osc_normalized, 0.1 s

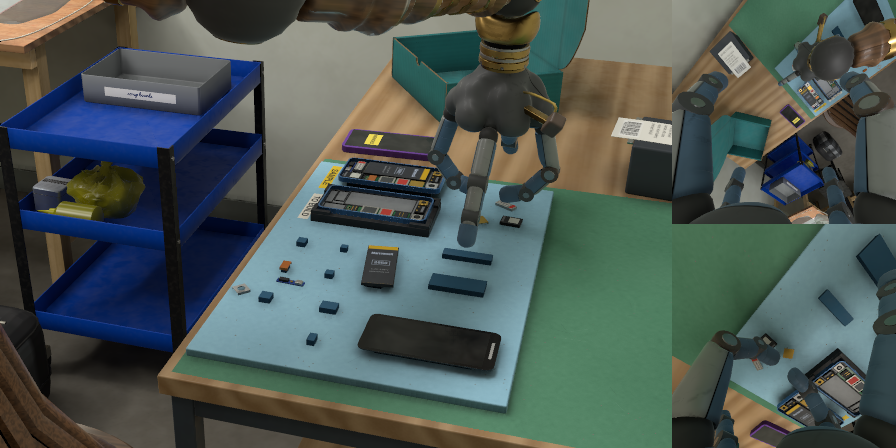R 742 144 47, -1 0 -100, -99 11 1, 22, tips 0 -21 162, 144 0 159, 0 21 161, -143 0 160. L 738 285 450, 0 0 -100, 0 -100 0, 195, tips 0 110 179, 110 0 179, 0 -110 179, -110 0 179. Camera 794 -1040 629, -19 86 -47, 98 22 1

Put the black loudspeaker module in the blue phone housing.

[0.048, 0.009, 0.001, -0.008, 0.001, -0.022, 0.72, 0.000, 0.000, 0.000, 0.000, 0.000, 0.000, 0.000, 0.000, 0.000, 0.000, 0.000, 0.000, 0.000, 0.000, 0.000, 0.000, 0.000, 0.000, -1.00, 0.000, 0.000, 0.000, 0.000, 0.000, 0.000, 0.000, 0.000, 0.000, 0.000, 0.000, 0.000]
